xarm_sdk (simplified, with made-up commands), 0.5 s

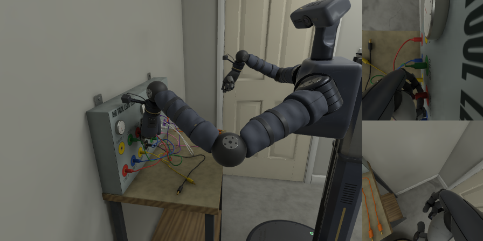R 464 -303 1051, -8 52 -85, 70 -58 -42, 11, tips 17 28 106, 17 66 108, 6 43 74, -10 40 66, -22 39 60. L 671 319 1021, 71 -50 -50, 29 -44 85, 0, tips 12 -38 105, 18 -60 108, 7 -45 63, -10 -43 56, -22 -42 51. Base. Camera 171 988 1369, 40 -85 -35, -91 -41 -5
right.set_servo_cartesian([464.0, -302.6, 1051.3, -154.0, -18.5, 41.6])
right.set_gripper_position(97)
right.move_thumb(17.5, 28.5, 106.5)
right.move_index(17.5, 65.5, 107.7)
right.move_middle(6.4, 43.4, 74.1)
right.move_ring(-9.6, 40.1, 66.4)
right.move_little(-21.6, 38.8, 59.6)
left.set_servo_cartesian([670.7, 319.0, 1021.4, 120.3, -10.0, 49.4])
left.set_gripper_position(0)
left.move_thumb(12.3, -38.5, 104.6)
left.move_index(18.1, -59.5, 107.8)
left.move_middle(6.8, -45.1, 62.6)
left.move_ring(-9.7, -42.8, 55.6)
left.move_little(-21.9, -41.8, 51.1)
base.move(0.0, 0.0, 0.0)

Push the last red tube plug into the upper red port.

right.set_servo_cartesian([466.5, -302.4, 1050.1, -153.9, -18.3, 41.5])
right.set_gripper_position(96)
right.move_thumb(17.4, 28.5, 106.5)
right.move_index(17.4, 65.2, 107.6)
right.move_middle(6.3, 43.3, 73.9)
right.move_little(-21.4, 38.7, 59.6)
left.set_servo_cartesian([672.3, 319.8, 1022.4, 120.0, -10.4, 49.7])
left.move_thumb(18.3, -41.5, 101.2)
left.move_index(19.6, -52.0, 102.3)
left.move_middle(6.3, -45.1, 68.6)
left.move_ring(-9.8, -41.3, 61.7)
left.move_little(-20.9, -39.8, 55.1)
base.move(0.3, 0.0, -0.1)
